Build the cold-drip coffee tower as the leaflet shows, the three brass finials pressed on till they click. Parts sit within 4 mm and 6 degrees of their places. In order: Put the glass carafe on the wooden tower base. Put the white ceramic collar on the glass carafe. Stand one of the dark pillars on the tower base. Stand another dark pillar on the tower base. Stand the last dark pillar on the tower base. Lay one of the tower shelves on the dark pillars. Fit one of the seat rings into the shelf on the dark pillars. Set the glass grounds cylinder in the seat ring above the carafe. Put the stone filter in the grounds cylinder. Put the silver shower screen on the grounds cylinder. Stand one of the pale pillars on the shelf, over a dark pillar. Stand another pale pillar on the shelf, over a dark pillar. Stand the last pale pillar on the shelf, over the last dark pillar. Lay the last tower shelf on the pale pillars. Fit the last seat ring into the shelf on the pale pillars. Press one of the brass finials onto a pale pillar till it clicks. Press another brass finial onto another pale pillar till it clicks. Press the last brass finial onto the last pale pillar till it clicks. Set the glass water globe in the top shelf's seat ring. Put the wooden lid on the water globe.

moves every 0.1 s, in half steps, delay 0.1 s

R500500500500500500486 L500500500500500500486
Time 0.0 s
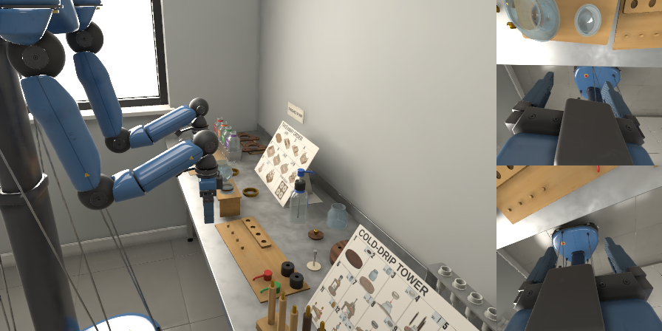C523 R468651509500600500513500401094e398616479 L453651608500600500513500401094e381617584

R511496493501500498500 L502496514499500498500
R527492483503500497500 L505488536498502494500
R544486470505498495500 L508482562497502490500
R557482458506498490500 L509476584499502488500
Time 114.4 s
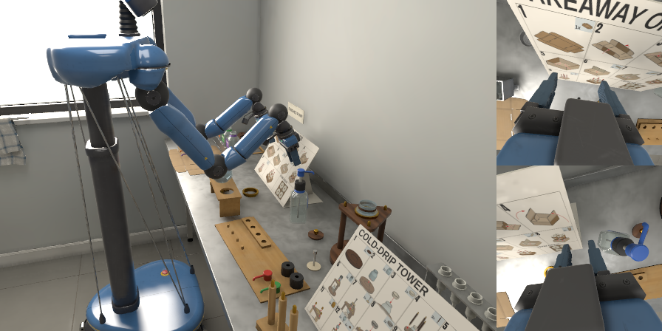C523 R551653615536593511528500404034e469646590 L529654692533594508525499403080e444644683

R506486500501500498500 L497498505498496499500
R516464500502502491500 L493496512495488497500
R523444484504504484500 L480494536497482497500
R525430461505510480500 L465492571498482494500
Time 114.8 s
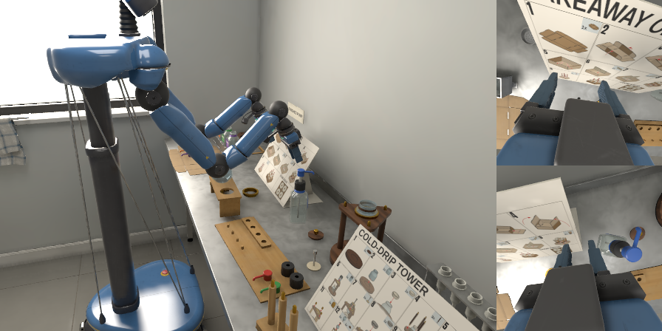C523 R553647614540591511527500404034e470645591 L528654694534594508531497405080e443644683

R522438434506516482500 L458494592500488494500
R514464412503520487500 L457502598503494497500
R509490399502522493500 L466510600505498503500
R508508395501522498500 L477518601504504507500
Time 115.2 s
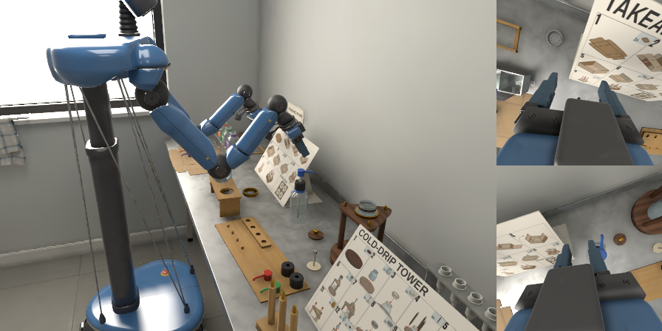C523 R557637598551585508515501401034e473644585 L519653714536592512538497408080e437648690

R508520397501522502500 L494528597503508512500
R507528399500522506500 L511540592500512516500
R507536401501522510500 L529552579496514517500
R508540405501522512500 L543562563494514518500
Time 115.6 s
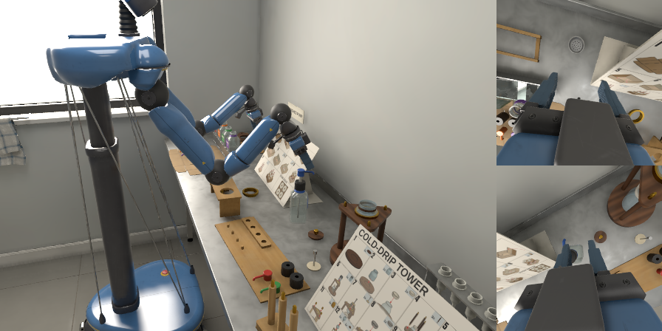C523 R559642575550587500498502400034e472646576 L519661735527596510532501405080e439645700

R508542405499522513500 L553572544492512517500
R507544405500520515500 L555580527493508512500
R505548406502520516500 L549588514
R503550408505520517500 L541592508503496495500
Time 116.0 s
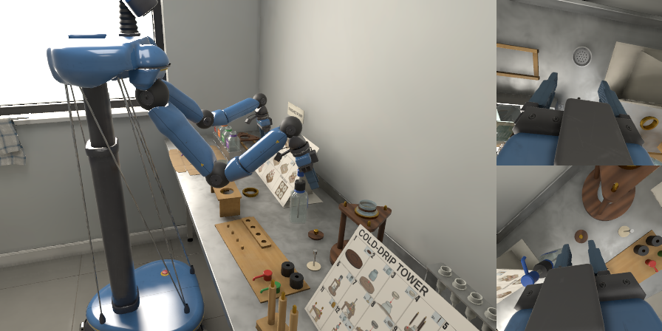C523 R560651554540592494482501402034e473645568 L530678745517599502524498403080e448633708

R500552411505518517500 L531580507505492488500
R496550412503518518500 L518560508507492486500
R492554413503518520500 L510536506506494490500
R491556416506518521500 L504514501503496495500
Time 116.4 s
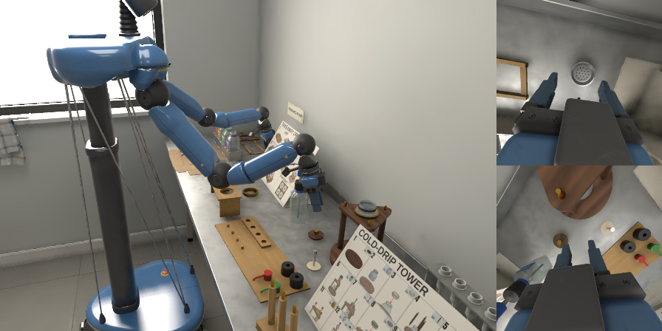C523 R560663534525597493468501405034e476641559 L536694747523597507529500404080e450631709

R488560421507516521500
R483562426507516521500
R483558442506512517500
R485546467504508509500
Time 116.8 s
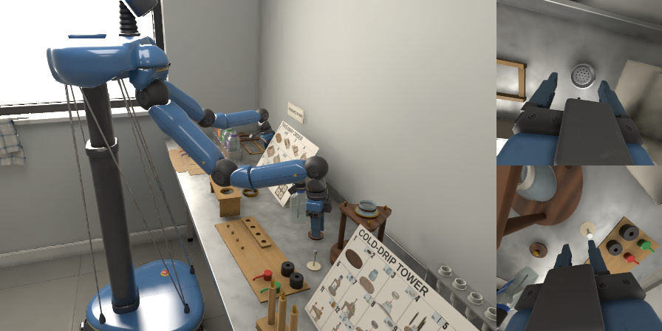C523 R557677517508600496456500410034e480635550 L536695746524597508530500405080e450632708

R490530486501504504500
R497512497
hold
R500498500500500500500
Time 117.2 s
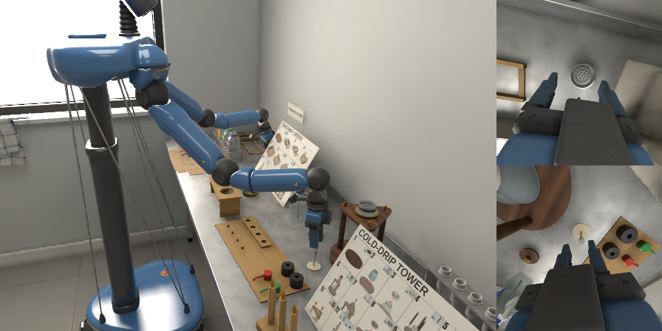C523 R556683514505600497454500411034e480633547 L536695747524597508530500405080e450632708

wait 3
R499500498 L500500500
hold
R499498498
hold
hold
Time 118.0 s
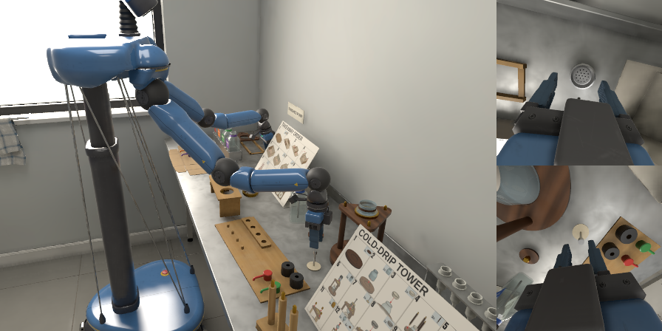C523 R556683513505600498454500411034e480633547 L536695746524597508530500405080e450632708

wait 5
L511518493
L520536489502502499500
L514536492
L503530497
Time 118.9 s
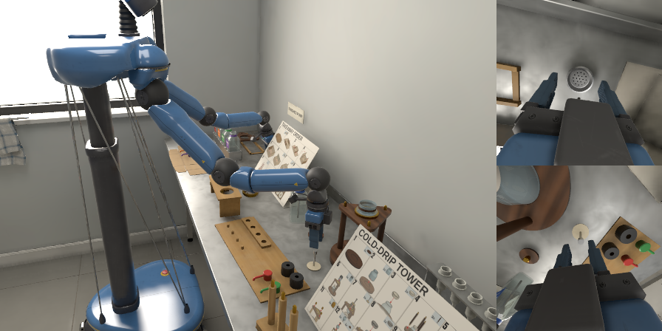C523 R556683513505600498454500411034e480633547 L539699745525597508529500404080e452629708

L500516500
hold
hold
L498500501500500500460
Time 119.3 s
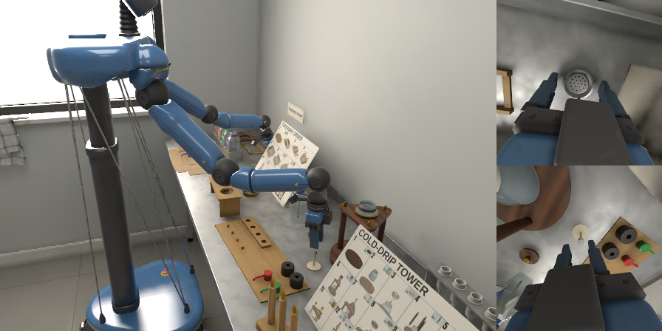C523 R556683513505600498454500411034e480633547 L539703745525597508529501404080e454627708

L500500500500500500460
L500500500500500500460
hold
L498500501500500500460
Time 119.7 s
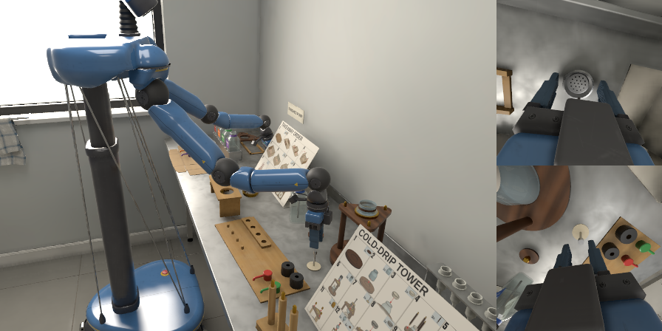C523 R556683513505600498454500411034e480633547 L539703745525597508529501404069e454627708

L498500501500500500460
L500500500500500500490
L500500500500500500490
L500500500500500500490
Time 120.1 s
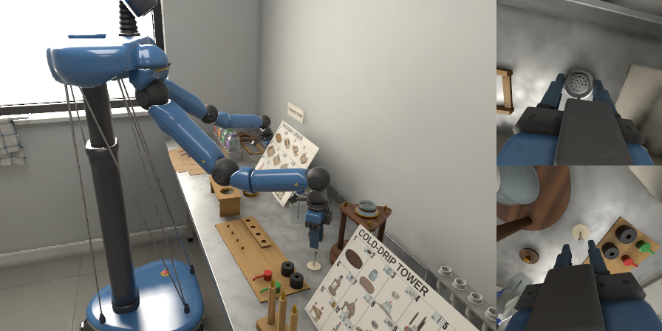C523 R556683513505600498454500411034e480633547 L539703745525597508529501404057e454627709

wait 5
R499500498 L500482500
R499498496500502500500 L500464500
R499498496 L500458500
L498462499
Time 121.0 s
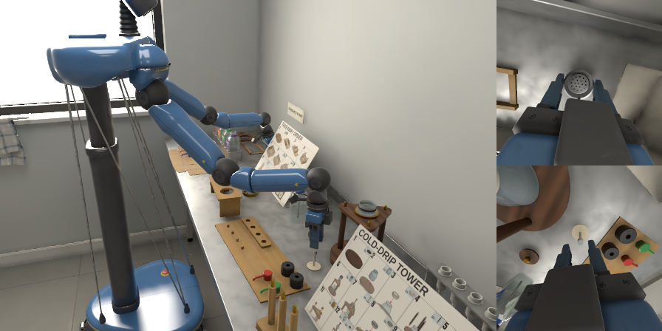C523 R556683513505600497453500412034e480633547 L539698745525597508529501404057e453628708

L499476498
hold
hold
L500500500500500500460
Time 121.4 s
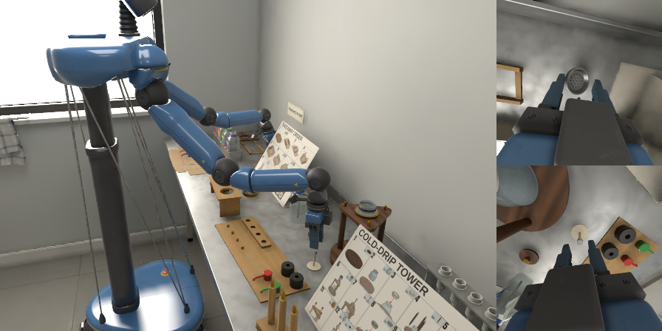C523 R556683513505600498453500412034e480632547 L539694745525597508529501404047e452630708

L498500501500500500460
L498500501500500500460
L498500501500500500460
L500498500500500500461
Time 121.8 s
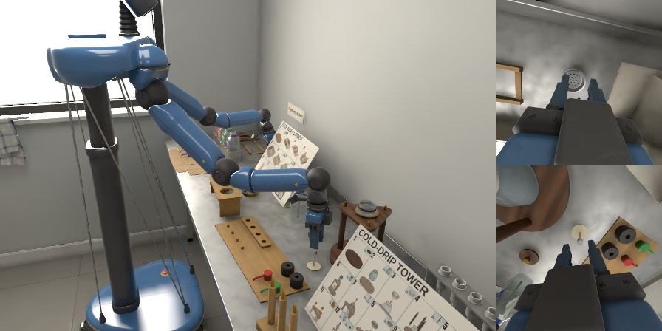C523 R556683513505600497453500412034e480632547 L539694745525597508529501404031e452630708

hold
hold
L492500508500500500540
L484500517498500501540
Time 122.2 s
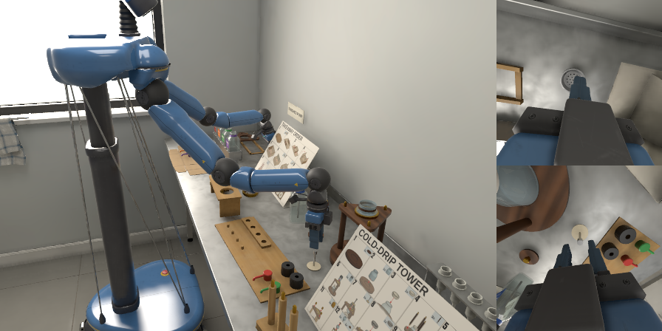C523 R556683513505600497453500412034e480632547 L539694745525597508529501404000e452630708

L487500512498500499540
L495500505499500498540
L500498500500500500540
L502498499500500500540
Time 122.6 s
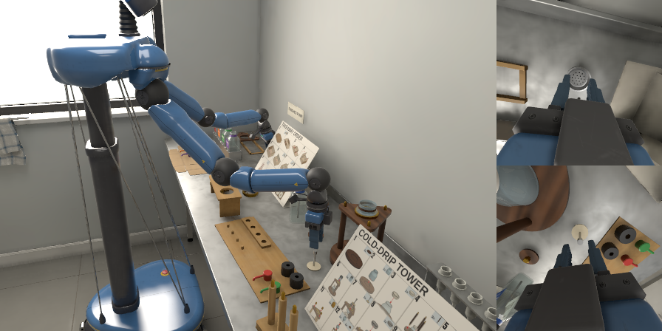C523 R556683513505600497453500412034e480632547 L537694747525597507529500404040e450631709

L502500499500500500540
L500500500
L498498501
hold
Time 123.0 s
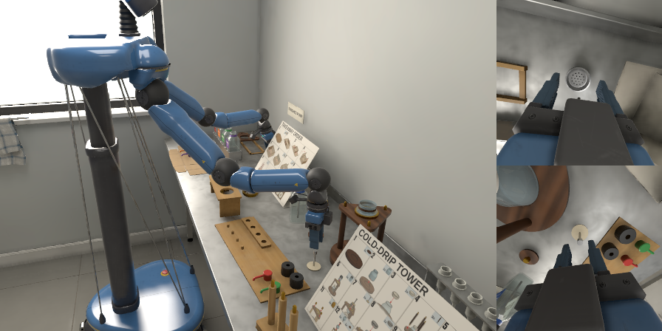C523 R556683513505600497453500412034e480632547 L537694747525597507529500404079e451631709

hold
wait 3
L501500502
hold
hold
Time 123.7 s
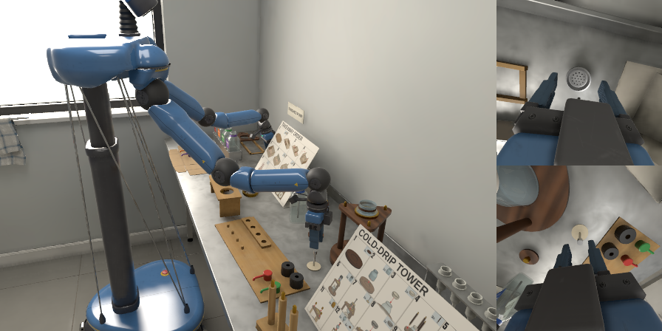C523 R556683513505600497453500412034e480632547 L537694747525597507529500404080e450631709

hold
R500518500 L498520499
R500536500 L498538499502500501500
R498538501 L499538498
R500528500 L502528499
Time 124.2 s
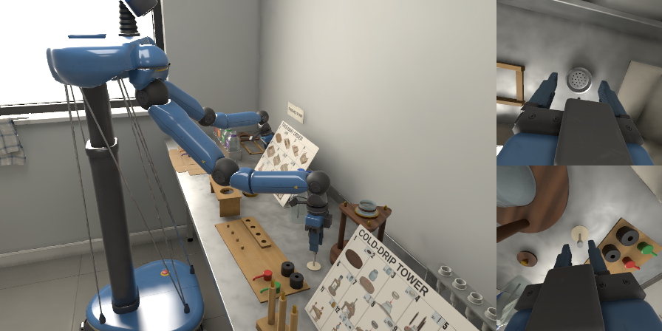C523 R556687513505600498453500412034e480633547 L537699747524597508529500404080e451630709

R499514498 L500516500
hold
R500498500 L498500501
R500500500500500500466 L498500501500500500460
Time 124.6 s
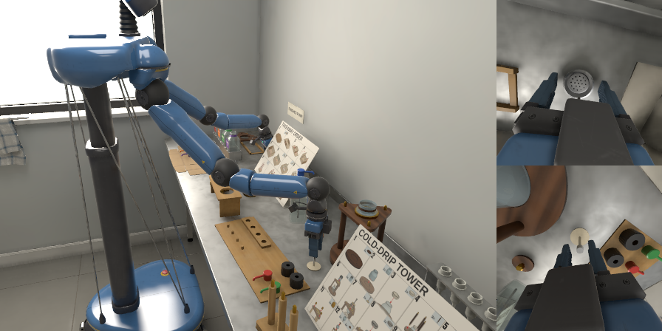C523 R556691512505600498453500412034e480633547 L537703747524597508529501404080e452629709

L500500500500500500460
L500500500500500500460
hold
L500498500500500500460
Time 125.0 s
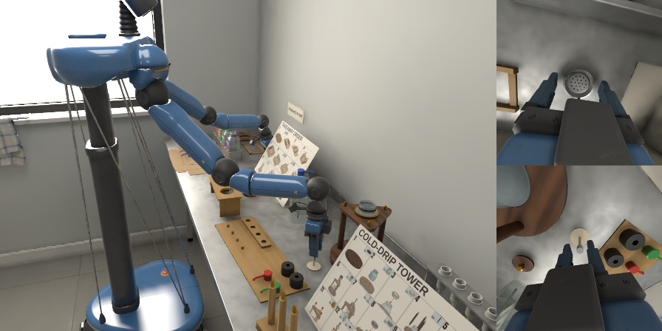C523 R556691513504600498453500412023e480633547 L537703747524597508529501404077e452629709

L500498500500500500460
L500498500500500500490
L500498500500500500490
L500498500500500500490
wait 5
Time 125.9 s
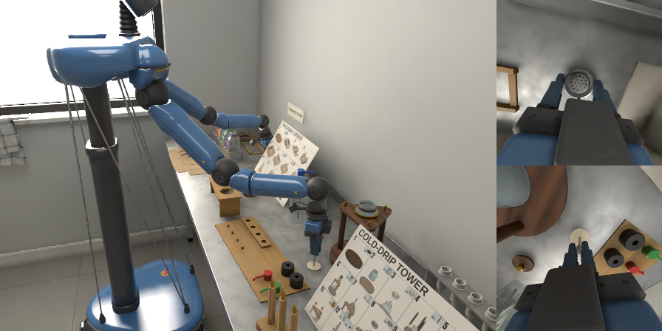C523 R556691513505600498453500412012e480633547 L537703747524597508529501404057e452629709

hold
hold
R499498502
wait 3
R503478503 L500476500
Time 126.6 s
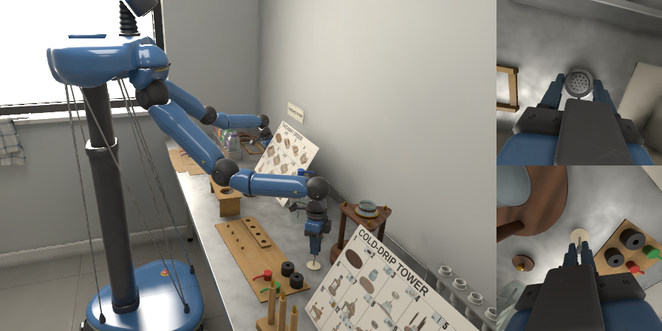C523 R556691513505600497453500412012e480633547 L537703747524597508529501404057e452629709

R507454511499496498500 L496452501
R515440527499492496500 L474444496498506501500
R524436543498488494500 L448446489498510501500
R529432557496486493500 L428458475498512501500
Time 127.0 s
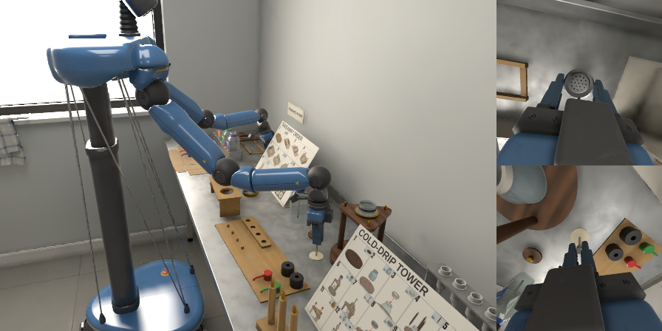C523 R558681517507600497457500410012e481633548 L533693747524597507526500404057e449633708

R529432565496484493500 L416474462498514501500
R526434570498482492500 L413482452498516501500
R524434570498482492500 L417482443501518502500
R519438572498482492500 L427478432502518501500
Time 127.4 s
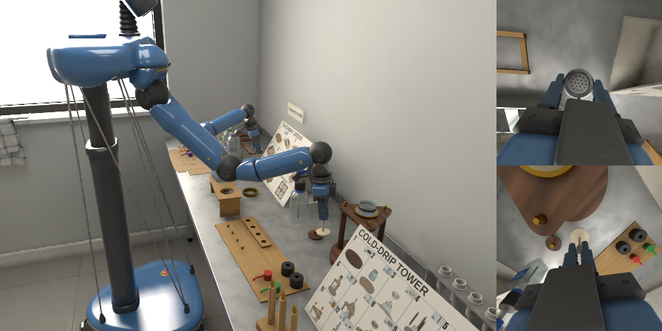C523 R565666532513599496469500405012e484632555 L515687738525597504516500401057e433648702

R514440571497482490500 L439472425504520501500
R509452560498486492500 L460466417504520499500
R503466545499490496500 L482460414504518499500
R502480524499494498500 L508456411504516499500
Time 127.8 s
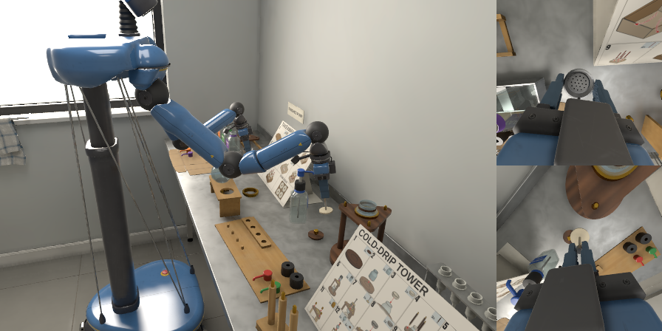C523 R567654546520598496480500402012e485632561 L504680721527596503501503400057e421656693

L529458412503512497500
R500500500 L543462412503508497500
L548468415
L546476414498502499500
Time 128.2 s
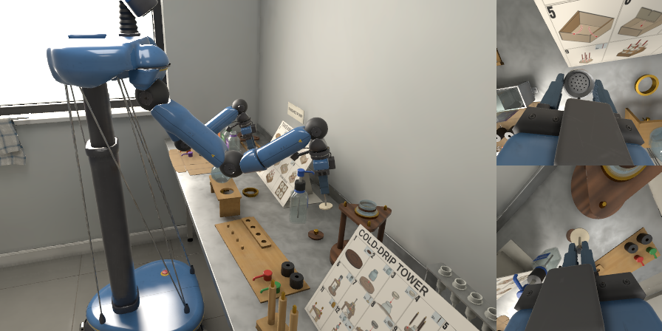C523 R568652548520598496482500402012e486632563 L511671702528596504494506400057e425655687

L538484414494498502500
L523496428493496504500
L507508447493496504500
L498508469494496502500
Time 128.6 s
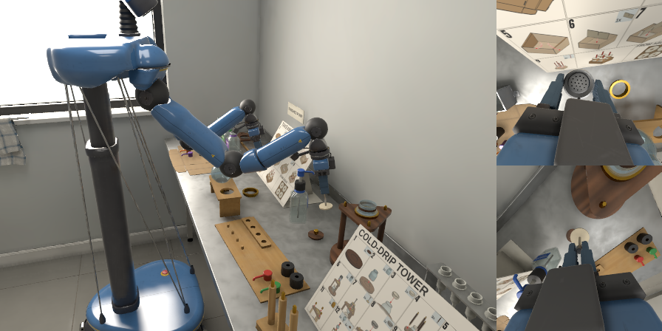C523 R568653548520598496482500402012e486632563 L518669685526596501495503400057e433652681

R500498500 L497502488
hold
hold
hold
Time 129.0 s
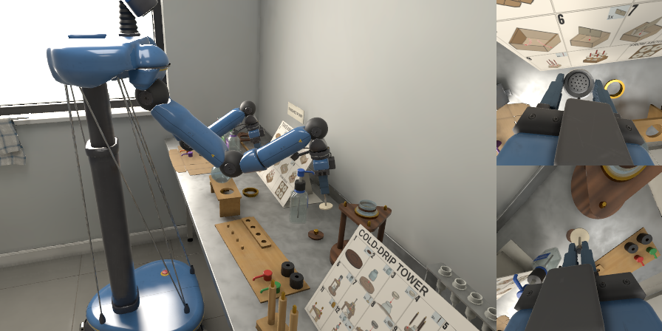C523 R568652548520598496482500402012e486632563 L517670682526597500497501400057e432652680

R500494500 L500494500
R498482501e500484500 L500482500e500482500
R498468501e498468501 L498468501e500466500
R498456501e500458500 L498458501e500458500
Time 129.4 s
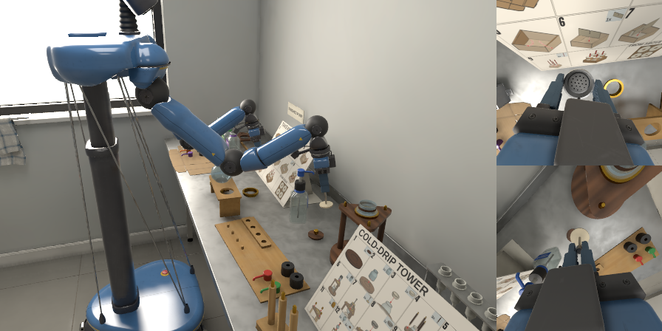C523 R568650548520598496482500402012e486630563 L518667682526597500497501400057e432650680

R498448501e502456499 L498450501e504456501
R500448500e502456499 L500448500e504456501
R500454500e501458498 L500454500e502458499
R500458500e499460498 L500458500e502460499
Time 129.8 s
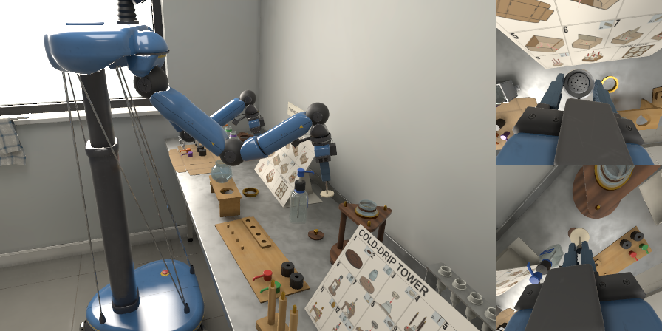C523 R568639548520598496482500402012e486621563 L517656682526597500497501400057e433641680

R500464500e498462499 L500462500e500462500
R498464501e498462499 L500462500e500460500
R498460501e498460499 L498460501e500460500
R500456500e499460498 L498458501e500460500
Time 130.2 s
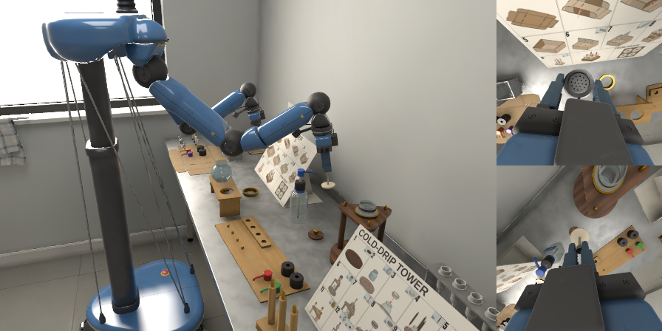C523 R568630548520598496482500402012e486612563 L517648682526597500497501400057e433632680

R500460500e499462498 L500462500e500460500
R499462498e498462499 L500462500e500460500
R499464498e498462499 L500462500e498460501
R498472501e496466499 L498472501e496462499
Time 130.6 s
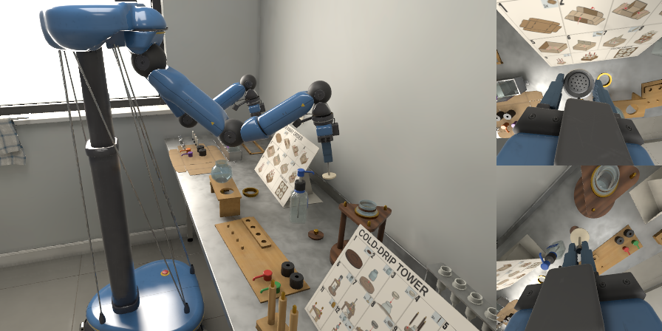C523 R568621548520598496482500402012e486603563 L517639682526597500497501400057e433623680

R498484501e496480501 L498486501e496478499
hold
hold
hold
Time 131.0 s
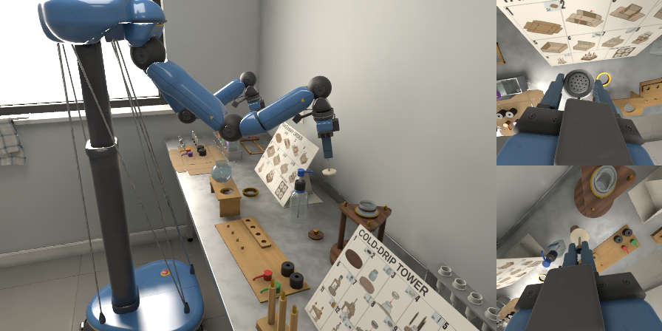C523 R567619548520598496482500402012e486598563 L517636682526597500497501400057e432618680

hold
hold
B500498500
B500494500
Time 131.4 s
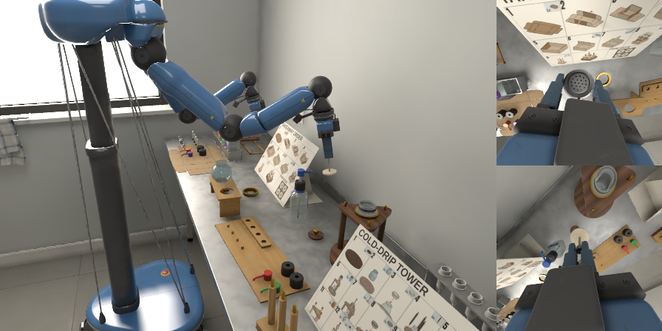C523 R568619548520598496482500402012e486598563 L517636682526597500497501400057e432618680

B500489500
L501498496 B500483500
B501477500
B501471500
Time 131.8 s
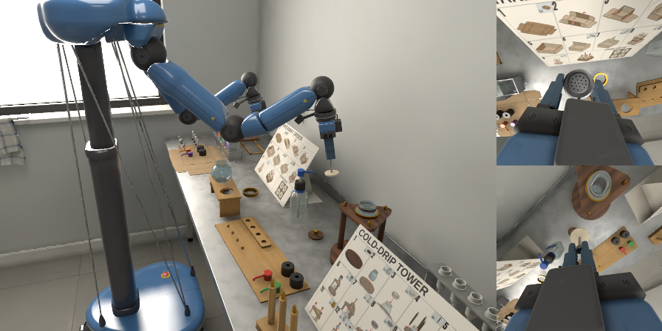C523 R569618543520598495482499402012e487598559 L519636677526597499497500400057e433618676

B500467500
B500463500
B501458500
B501454500
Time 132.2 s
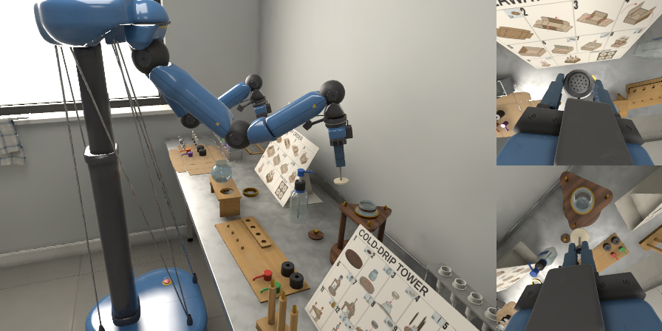C523 R574619528520598496482500402012e491598545 L524636662526597500497501400057e438618662

B501451500
B501449500
B501446500
B500443500
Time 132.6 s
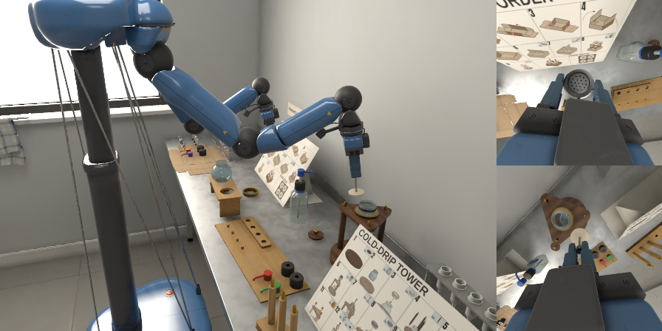C523 R581619506520598496482500402012e498598524 L531636641526597500497501400057e444618641

B501442500
B501441500
B501441500
B501441500
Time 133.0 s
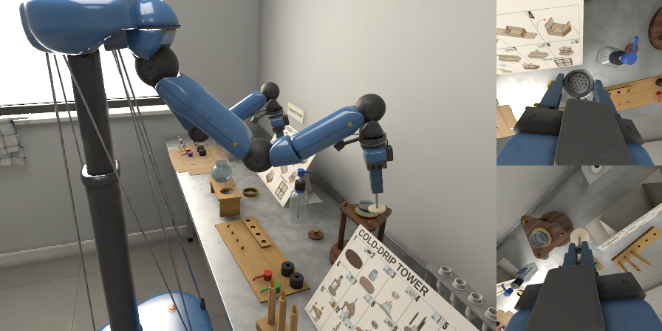C523 R588619481520598496482500402012e506598499 L538636615526597500497501400057e452618617

B501442500
B501443500
B501445500
B501447500
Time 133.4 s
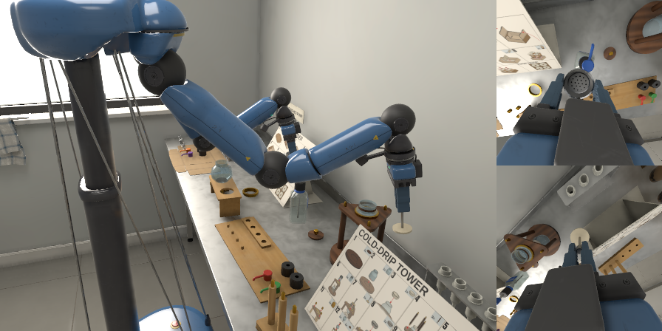C523 R596619456520598496482500402012e514598475 L546636591526597500497501400057e460618592

B500450500
B500453500
B501457500
B501462500
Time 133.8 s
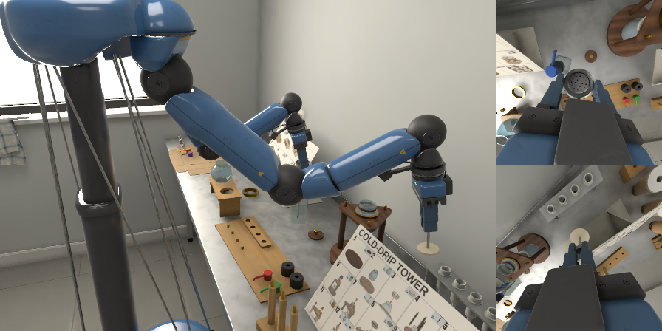C523 R603619435520598496482500402012e520598453 L553636569526597500497501400057e466618570

R499498504 B501466500
B500470500
B500476500
B500481500
